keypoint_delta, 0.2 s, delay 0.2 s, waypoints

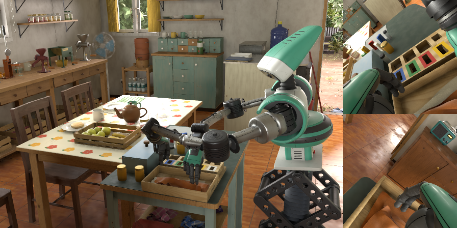R 94 731 1418, 0 100 1, -34 1 -94, 38, tips 15 20 124, 24 73 126, 6 73 125, -10 40 66, -22 39 59. L -51 680 1512, 1 100 1, -30 1 -95, 41, tips 15 -19 124, 23 -75 125, 6 -75 125, -10 -40 66, -21 -39 60. Base. Camera 1594, -1 29 96, 100 2 0

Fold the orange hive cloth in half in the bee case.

R498505498498499496500499505t500500500i500500500m500500500r500500499l500500499 L501500500496500496501500504t500501500i500500500m500500500r500499499l500500500 B500499500
